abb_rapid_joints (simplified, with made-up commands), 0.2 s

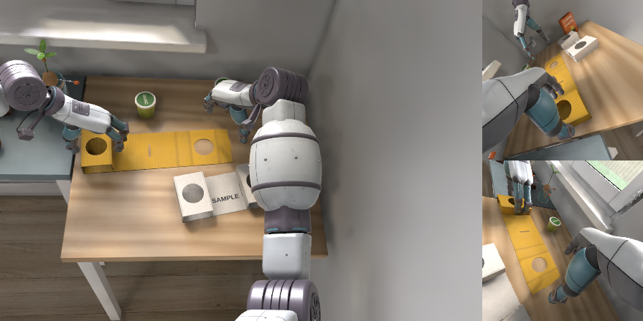R joints 42 18 -24 79 55 -79 -43, 745 -106 96, 0 0 -100, 44 90 0, 70, tips 22 -5 153, 22 117 154, 8 55 93. L joints 36 47 -46 101 70 -56 -29, 590 178 47, 0 -1 -100, -47 89 -1, 83, tips 21 -6 153, 30 -110 155, 6 -109 154. Torso joints 569. Base. Camera 74 -228 1051, 52 5 -86, 29 -95 12
T_ROB_R: MoveAbsJ [42.5,18.3,-24.2,78.9,54.8,-78.5,-43.1], v10, fine, tool0;
T_ROB_R: g_MoveTo 70.1;
T_ROB_R: Set_thumb [21.5,-4.8,153.0];
T_ROB_R: Set_index [21.6,116.8,154.4];
T_ROB_R: Set_middle [8.1,54.6,93.4];
T_ROB_L: MoveAbsJ [36.0,47.3,-46.4,101.3,69.8,-55.9,-28.8], v10, fine, tool0;
T_ROB_L: g_MoveTo 83.0;
T_ROB_L: Set_thumb [21.4,-6.1,153.0];
T_ROB_L: Set_index [30.2,-109.7,154.7];
T_ROB_L: Set_middle [5.7,-109.5,154.3];
Set_torso [569.0];
Set_base [0.0,0.0,0.0];

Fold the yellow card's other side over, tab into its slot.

T_ROB_R: MoveAbsJ [44.0,18.5,-24.7,75.5,61.1,-81.3,-53.0], v80, fine, tool0;
T_ROB_R: g_MoveTo 56.3;
T_ROB_R: Set_thumb [21.5,5.5,153.0];
T_ROB_R: Set_index [21.6,106.5,154.3];
T_ROB_R: Set_middle [8.1,54.6,93.3];
T_ROB_L: MoveAbsJ [36.6,47.9,-45.8,104.0,66.5,-57.7,-21.7], v150, fine, tool0;
T_ROB_L: g_MoveTo 71.0;
T_ROB_L: Set_thumb [21.4,-12.4,153.0];
T_ROB_L: Set_index [30.2,-101.9,154.7];
T_ROB_L: Set_middle [5.7,-103.7,154.3];
